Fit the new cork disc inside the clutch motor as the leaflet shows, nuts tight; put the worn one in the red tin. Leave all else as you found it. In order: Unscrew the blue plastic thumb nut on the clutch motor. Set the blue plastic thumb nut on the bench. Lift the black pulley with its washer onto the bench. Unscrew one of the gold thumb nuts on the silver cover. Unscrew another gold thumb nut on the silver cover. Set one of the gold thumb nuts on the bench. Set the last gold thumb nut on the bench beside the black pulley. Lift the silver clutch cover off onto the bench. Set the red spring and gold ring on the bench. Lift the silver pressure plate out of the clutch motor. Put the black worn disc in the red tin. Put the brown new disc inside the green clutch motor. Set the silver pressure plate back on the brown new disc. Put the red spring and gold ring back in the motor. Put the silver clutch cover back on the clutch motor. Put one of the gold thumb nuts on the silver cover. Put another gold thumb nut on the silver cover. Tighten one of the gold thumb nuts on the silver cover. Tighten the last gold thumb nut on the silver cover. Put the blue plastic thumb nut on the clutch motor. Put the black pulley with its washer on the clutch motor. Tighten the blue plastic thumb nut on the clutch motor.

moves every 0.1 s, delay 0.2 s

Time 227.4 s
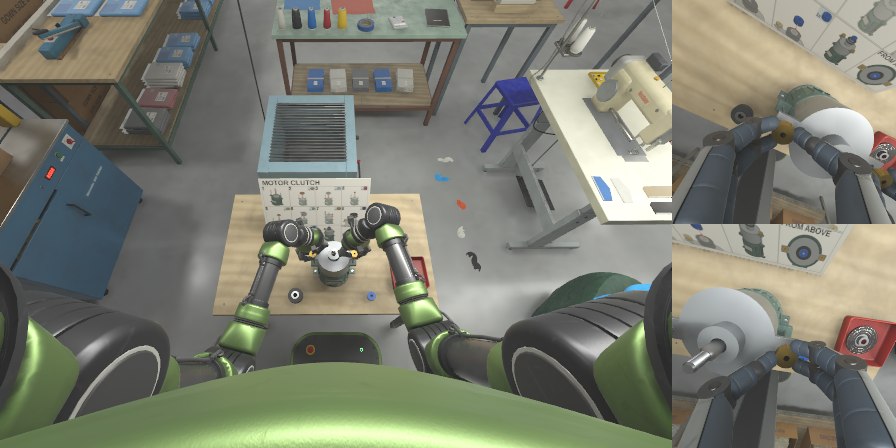C563 R514718331501600500597500525013t500485644i512515646m488515646e551653252 L478718331500600500593500537013t500517645i512486646m488487647e441654240 E500563

hold
R500499499
hold
R500500499 L500500499
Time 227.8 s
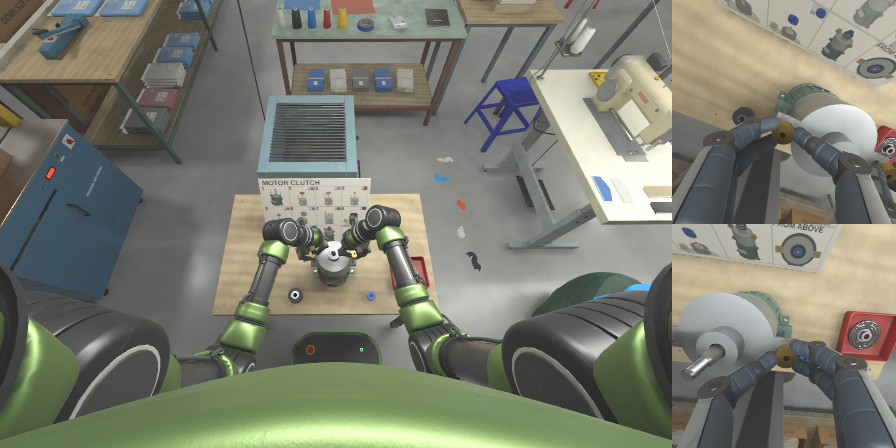C563 R514718331501600500598499521013t500485644i512515646m488515646e551653251 L478718331500600500595500533013t500517645i512486646m488487647e442654241 E500563

R500502499 L500503499
R500503500500511500500 L500504499500511500500
R500503500500530500500 L500503499500531500500
R501502500500549500500 L500501500500549500500
R501500500501559500500 L500500499500560500500t500485494i500512495m500513495
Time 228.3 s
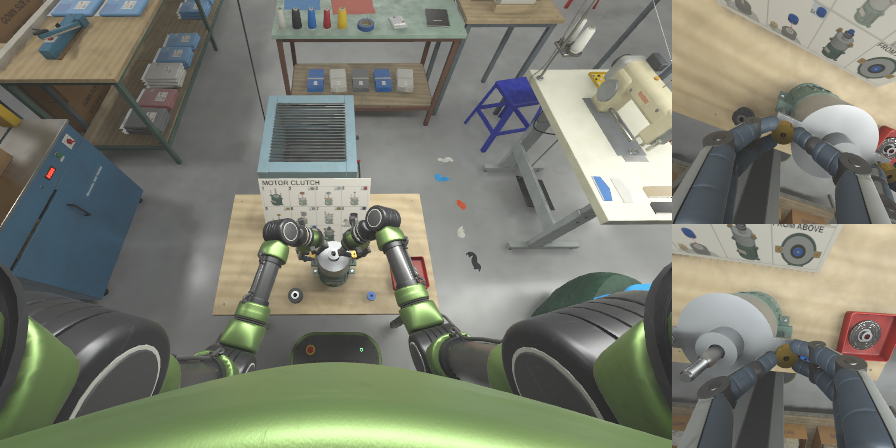C563 R514719331501600500598499519013t500485644i512515646m488515646e551653250 L478719331500600500595500531013t500517645i512486646m488487647e442654242 E500563

R501500500501563500500 L501500499500564500500t500483493i500513494m500515494
R501500499501564501500 L501500499500565500500t500481492i500515494m500516494
R501499500501553501500t500509496i500492497m500493497 L501499499500554500500t500490496i500507497m500508497
Rt500500499i500499500m500499500 L501498498499534499500t500501500i500500501m500500501
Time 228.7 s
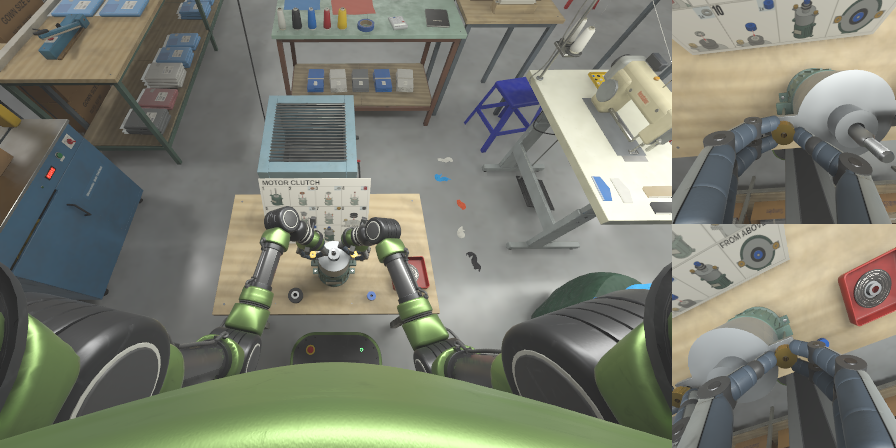C563 R514719331501600499592498460013t500484645i512514645m488514646e553654242 L478719331500600501596501472013t500517645i512487646m488487646e444653252 E500563

R500498499501503500500t500499500i500501500m500501500 L502497498499504499500t500502500i500498500m500498500
R500498498501473500500t500498500i500503500m500503500 L502497498499473500500t500503500i500497500m500497500
R500498498500450500500t500497500i500504500m500504500 L501498499500450500500t500503500i500497499m500497499
R500498498500436500500t500495500i500505500m500506500 L501498499500436500500t500505500i500493499m500493499
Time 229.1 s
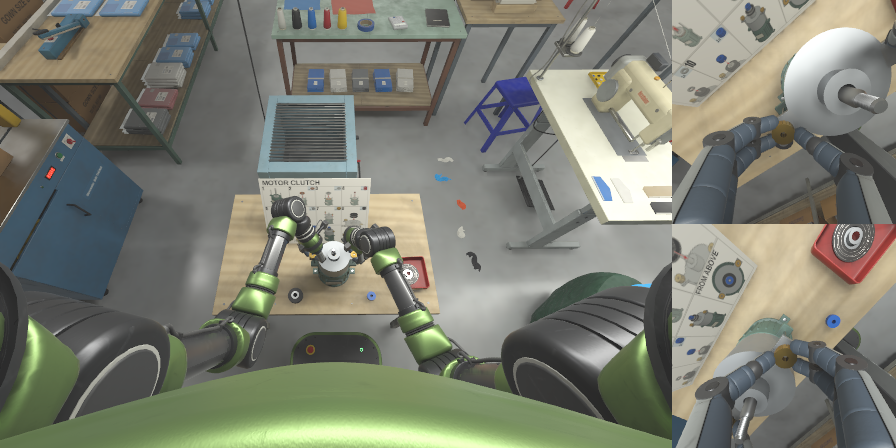C563 R514719331500600499566499425016t500482645i512515646m488516646e555653237 L478719331500600501574500433017t500519645i512485647m488485647e446652259 E500563

R499498498500430501500t500495500i500505500m500505500 L500498499500431499500t500503500i500492500m500493499
R499498499500428501500 L500498499500428499500i500494501
R499498499500428501500i500502501 L500499500501429499500i500498500m500498500
R500499500499430501500t500500501 L500500500501430499500
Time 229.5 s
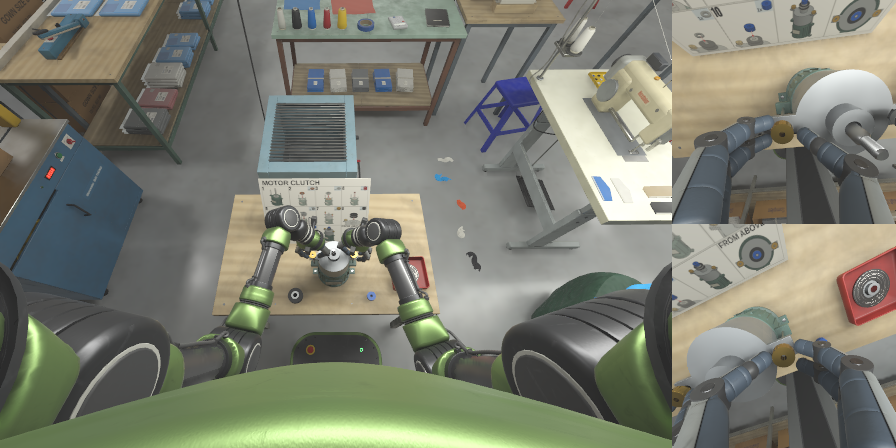C563 R514719330502600500598498478026t500477645i512520646m488521646e552654244 L478719331499600500599501489027t500523645i512479646m488479646e443653249 E500563

R500499499499437500500t500504501i500496501m500496501 L500500500501437499500t500496500i500505500m500504500
R500500499499457500500t500504500i500495500 L501500500502457499500i500504500
Rt500506500i500494500 Lt500496500i500504500m500504500
R500501499t500506500i500494500m500494500 Lt500496500i500504500m500504500
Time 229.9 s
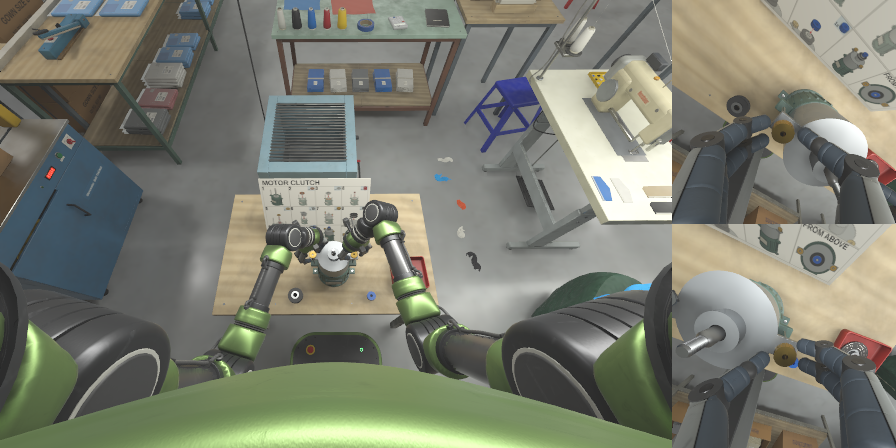C563 R514719331500600501584499555028t500476646i512522647m488522646e549653257 L478719331500600499577501564028t500523645i512478646m488477646e440653238 E500563

R500500499500504500500t500505500i500494500m500494500 L501500498500504500500t500496500i500504500m500504500
R500500499500523500500t500505500i500499500m500494500 L500500498500523501500t500496500i500504500m500504500
R500500500500543500500t500505498i500495498m500496498 L500500498500543501500t500501500i500499500m500504500
R500500500500559500500t500513494i500489495m500490495 L500500498500559500500t500498500i500502500m500501500
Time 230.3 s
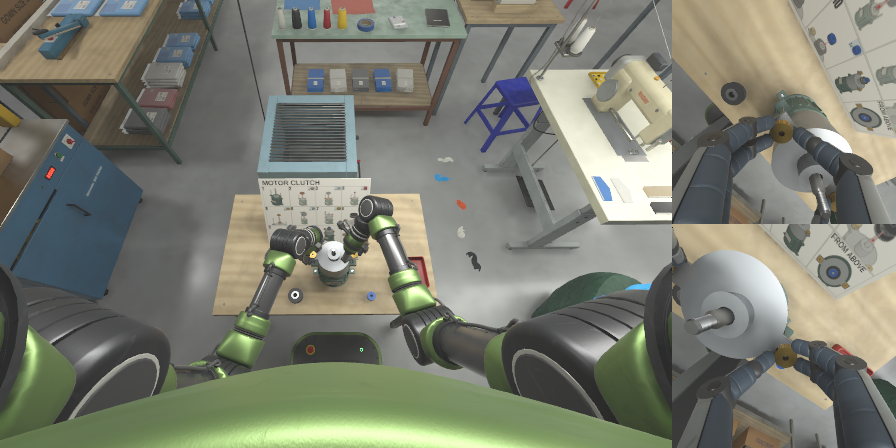C563 R514719330500600500572500569017t500482646i512516647m488517647e548652260 L478719331500600501564499577018t500518645i512482646m488482646e439653236 E500563

R500500500500568500500t500520490i500484493m500485493 L501500498500568500500t500489496i500508497m500506498
R500499500501571500500t500521489i500484493m500485493 L501499499500572499500t500480492i500514495m500510496
R500499500501572500500t500520490m500486494 L501499499500573499500t500478490i500515494m500513495
R501499500502570501500 L500499499500570499500t500480490
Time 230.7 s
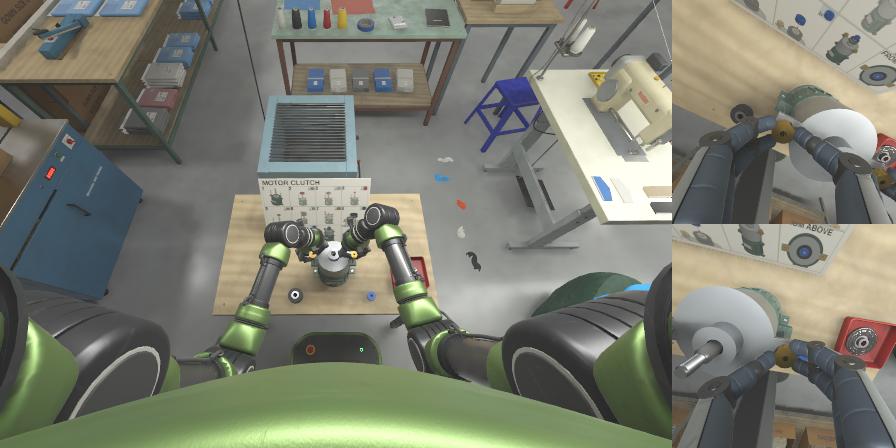C563 R514719331501600499598499519013t500484645i512514646m488514646e551653251 L478719331499600500595501530016t500518645i512484646m488485646e442654242 E500563

R501499499502567501500t500519492i500485494 L500498499500567500500t500481491m500513495
R501498499502552501500t500509497i500493498m500493498 L500498499500552500500t500491497i500507498m500506498
R500498499t500499500i500501500m500501500 Lt500501500i500500501m500500501
R500498499501499500500t500499500i500502500m500502500 L500498500499499500500t500502500i500499500m500499500
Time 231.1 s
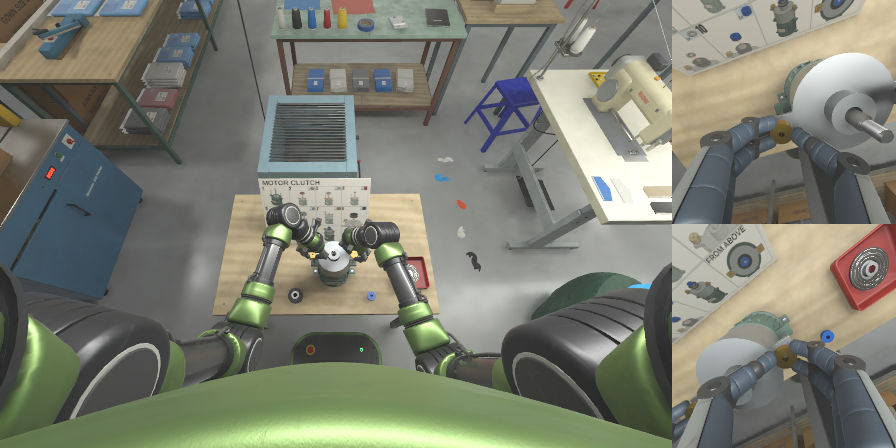C563 R514719331501600499582498442013t500484644i512514646m488514646e554654240 L479719330500600501588500452013t500515644i512485646m488485646e445653254 E500563

R500498499501470500500t500498500i500503500m500503500 L500498500499470500500t500503500i500498500m500498500
R500498498500448500500t500497500i500503500m500503500 L500498500500448500500t500504500i500497499m500497499
R500498498500436500500t500495500i500506500m500506500 L500498500500435500500t500506500i500494499m500495499
R499498498500430500500t500494500 L500498500500430500500i500495500m500495500
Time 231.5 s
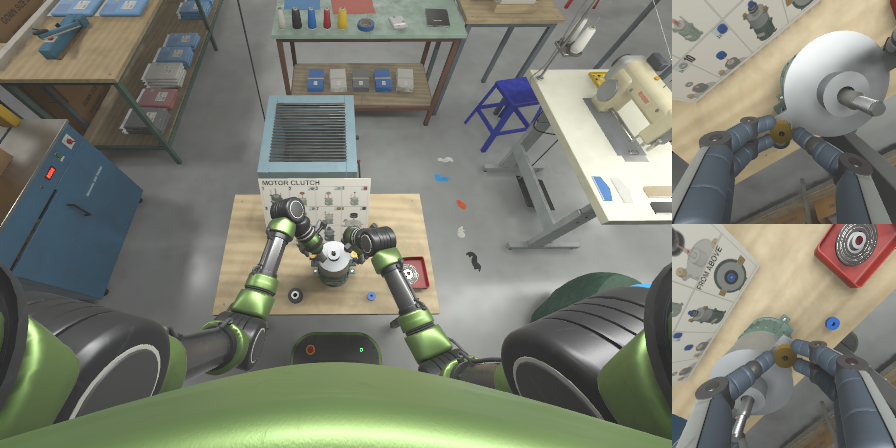C563 R514719331501600499573499432018t500481645i512517646m488517646e554653238 L478719330501600500580500440018t500518645i512483647m488483647e445653257 E500563

R499498499500428501500m500504500 L500499500500428500500
R499498500500428501500t500499500 L500499500500429500500
R500499500499430501500i500501500 L500500500501431499500
R500500499499439500500t500505500i500495500m500495500 L501499501502439499500t500496500i500505500m500504500
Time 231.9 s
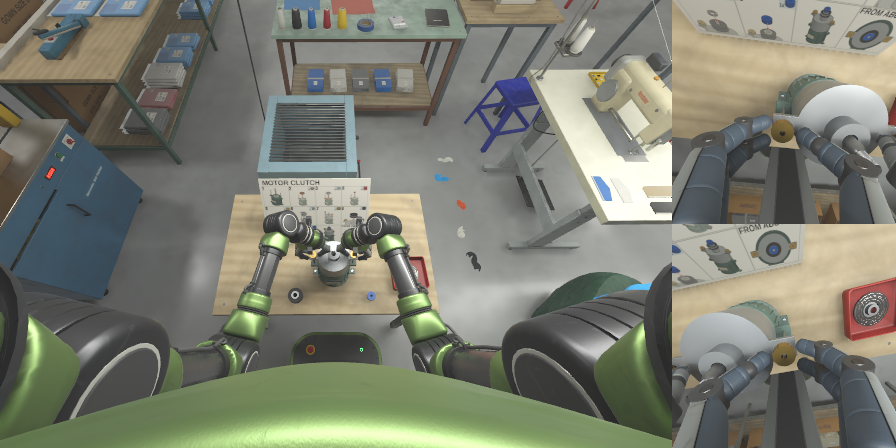C563 R514719330501600500600499501030t500475645i512522647m488522646e552654247 L478719331499600499599501512029t500523645i512478646m488478646e442654245 E500563

R500500499499459500500i500495500m500495500 L501500500502459499500
R500501498t500505500i500495500 Li500505500m500504500
Rt500505500i500495500m500495500 Lt500496500i500505500m500504500
R500500499500506500500t500505500i500495500m500495500 L501500498500506500500i500505500m500504500
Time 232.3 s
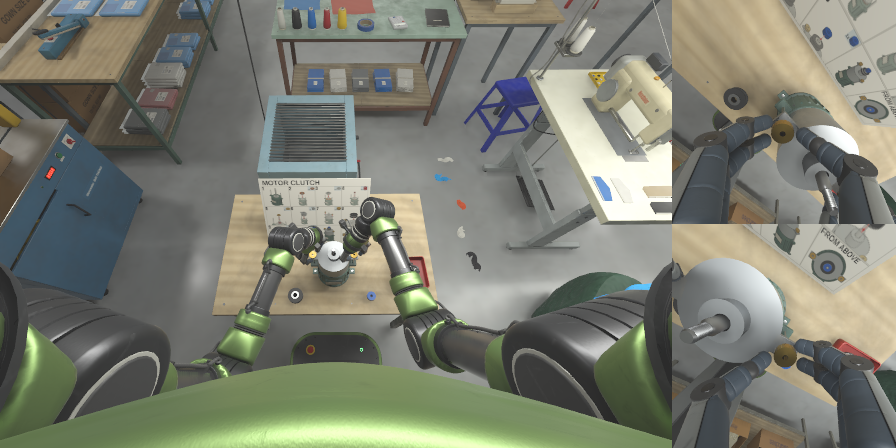C563 R514719330500600501575499566024t500478645i512519647m488520646e549652259 L478719331500600500568500574024t500521645i512480646m488480646e440653237 E500563

R500499500500525500500t500505500i500499500m500495500 L501500498500525501500t500497501i500505500m500504500
R500500500500545500500t500503499i500497499m500497499 L500500499500545501500t500501501i500499500m500505500
R500500500500560500500t500511495i500491496m500492496 L501500499500560500500t500497498i500504498m500502499
R500500500500568500500t500518491i500485494m500486494 L501500499500568499500t500488495i500510496m500507497
